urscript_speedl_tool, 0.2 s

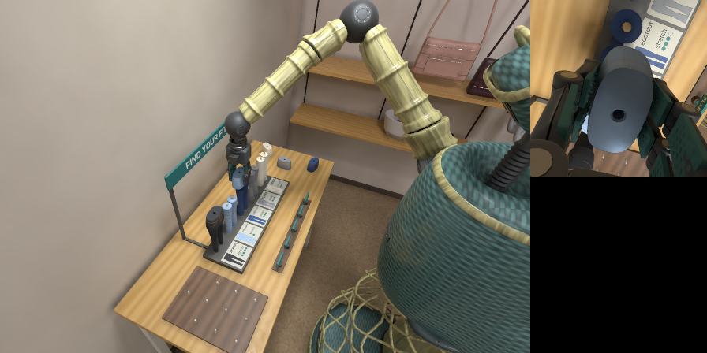R -74 705 783, 0 100 1, 94 0 -34, 45. Camera 963, 2 67 74, 100 -4 0

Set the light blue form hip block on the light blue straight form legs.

speedl(in_tool([-0.214, -0.034, 0.056, 0.02, -0.03, 0.16]), a=5)
rq_move(199)
